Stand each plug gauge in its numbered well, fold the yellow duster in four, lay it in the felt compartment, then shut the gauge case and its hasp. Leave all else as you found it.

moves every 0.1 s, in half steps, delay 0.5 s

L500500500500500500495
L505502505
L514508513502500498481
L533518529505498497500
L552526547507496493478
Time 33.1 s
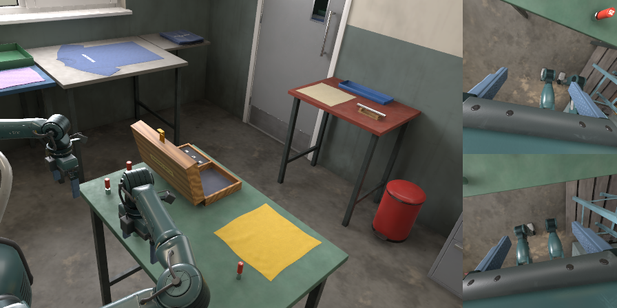C532 R459693431499600500574501433110e492649365 L387698494500600500574500433110e312656491

L565534562510496492500
L574538569512496490475
L580540573512496490500e563502512
L581540575512496490480e565506511
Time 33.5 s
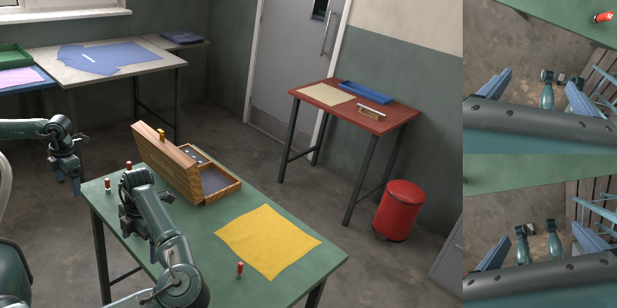C532 R459693431499600500574501433110e492649365 L389699496501600501574500433092e313656491

L579540575512496490500e568512509
L579540575512496488500e570514506
L576540572512496490500
L569538564512496490500
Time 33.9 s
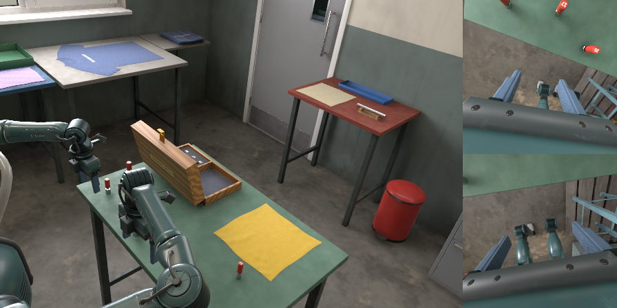C532 R459693431499600500574501433110e492649365 L403706509507599508576500435061e323657494

L552536549510496492500
L531530528
L514518513
L503508505
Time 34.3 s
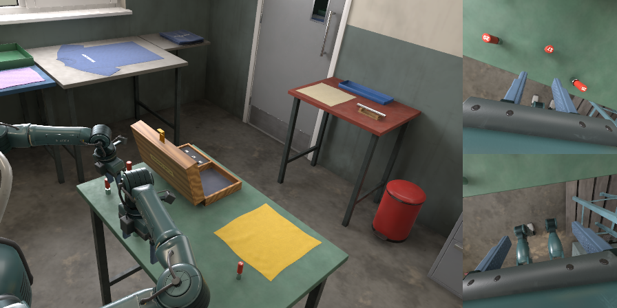C532 R459693431499600500574500433110e492649365 L420715525513598516578500437046e338659496

hold
L500500500
hold
L502504500
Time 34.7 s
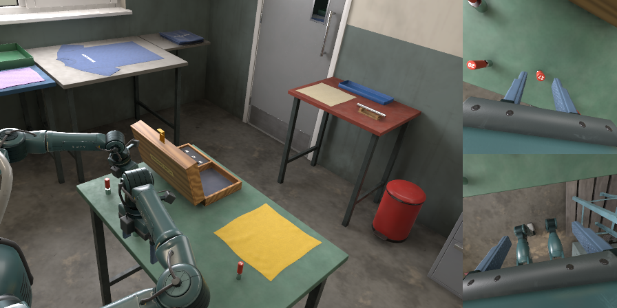C532 R459693431499600500574501433110e492649365 L429722533516596521579500439046e349663496

L504514499
L506530499
L508544500
L506548499
L502548500
L500540500
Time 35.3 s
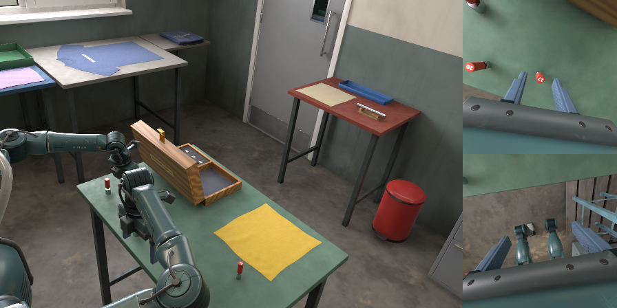C532 R459693431499600500574501433110e492649365 L430722534517596522579500439046e350664496

L500532500
L500518500
L500508500
hold
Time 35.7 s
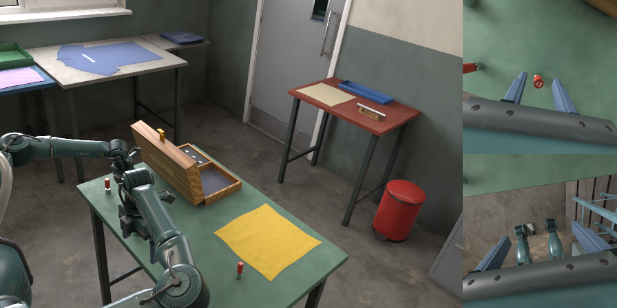C532 R459693431499600500574501433110e492649365 L431729533517596521579500439046e352667496

L500500500500500500463
hold
hold
hold
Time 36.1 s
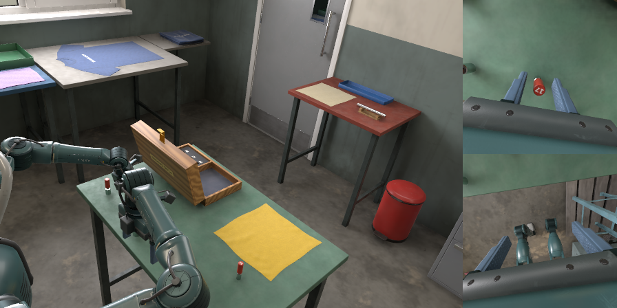C532 R459693431499600500574501433110e492649365 L431737534517596521579500439046e352671496

hold
hold
hold
L500492500
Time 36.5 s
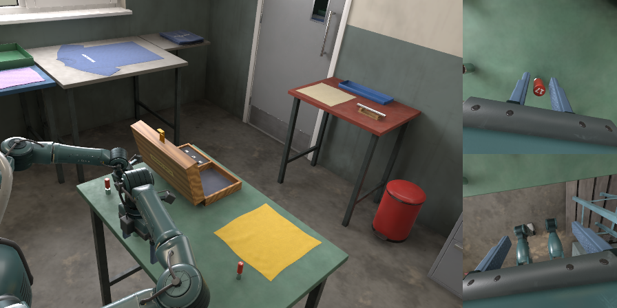C532 R459693431499600500574501433110e492649365 L431738533517596522579500439031e352671496

L500480500
L500456500
L500430500
L496410497
L488404489500498500500
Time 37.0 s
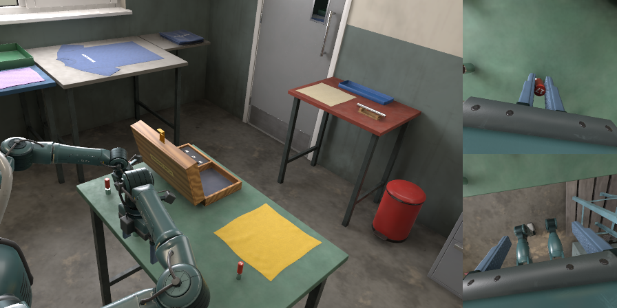C532 R459693431499600500574501433110e492649365 L431738533517596521579500439017e352671496

L470414476500496500500
L448432461500494500500e439458498
L430452450500490500500
L420468440500488500500
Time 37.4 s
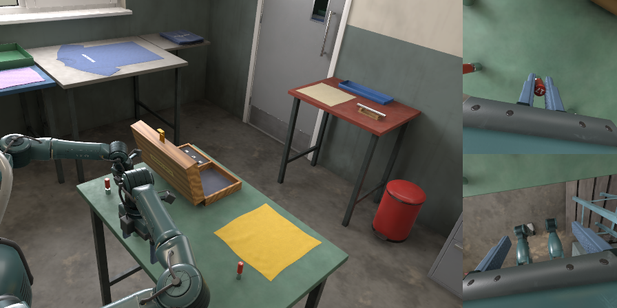C532 R459693431499600500574501433110e492649365 L431729534517596522579500439017e351667496

L415478434500488502500
L413480434498488502500
L415478434498488502500
L415478434500488500500
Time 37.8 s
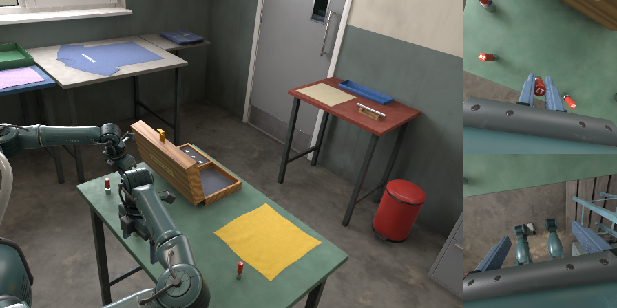C532 R459693431499600500574501433110e492649365 L425711529516596522581500441017e343658496

L418480439500488500500e425504477
L423482444498490502500
L441486456498492502500
L461492470
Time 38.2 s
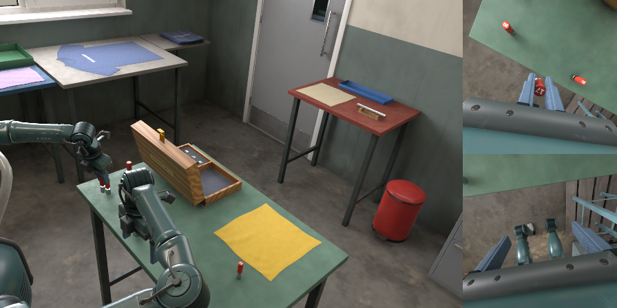C532 R459693431499600500574501433110e492649365 L408705516514596524586500448017e324656494

L479496484
L491500492500498502500
hold
L502500500
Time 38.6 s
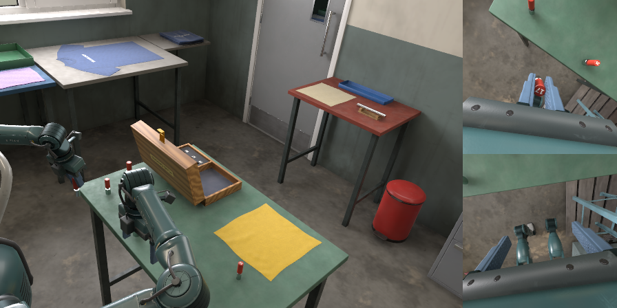C532 R459693431499600500574501433110e492649365 L390701503513596525590500455017e308657490

hold
hold
B500502499
B500504497
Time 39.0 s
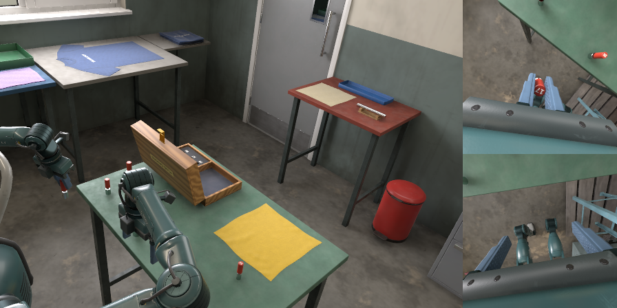C532 R459693431499600500574501433110e492649365 L385699499512596525591500458017e304659488

B499505496
B499507495
B499508494
B499510493
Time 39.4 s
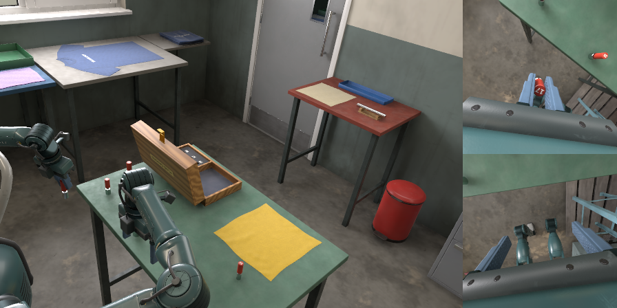C532 R459693431499600500574501433110e492649365 L385699499511596525591500458017e304659488

B499512491
B499514490
B498515489
B498517488
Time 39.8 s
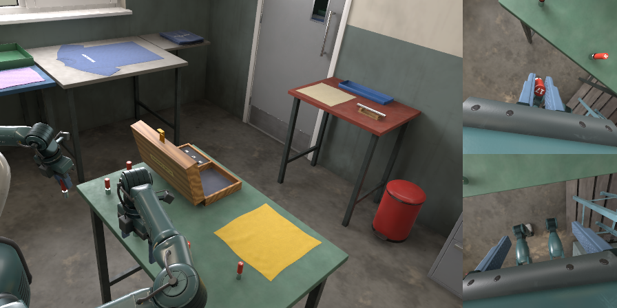C532 R458693431499600500574501432110e491649365 L385699500511596525590501457017e304659490

B498518487
B498520486
B498522484
B498523483
